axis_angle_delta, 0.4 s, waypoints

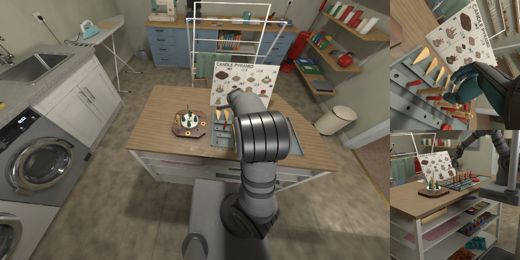R 532 -2 176, -3 -25 -97, 99 -15 0, 32, tips 13 17 105, 21 61 105, 5 61 106. Base. Camera 12 167 709, 58 6 -81, 11 -99 0

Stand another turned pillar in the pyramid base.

position: 0.0 -0.7 -7.7; rotation: -0.36 0.04 -0.93 0.9; gripper: 3.2; thumb: 0.0 0.0 0.0; index: 0.0 0.0 0.1; middle: 0.0 -0.1 0.0
base: 0.0 0.0 0.0
